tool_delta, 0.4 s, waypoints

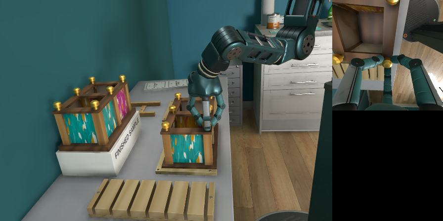R 79 368 715, 0 100 0, 80 0 -60, 20, tips 0 -20 152, 15 9 151, -16 9 152. Base. Camera 525, -4 40 91, 99 11 0

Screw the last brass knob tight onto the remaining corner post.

R500499499500500486509t500497501i505503501m496503501 B500500500
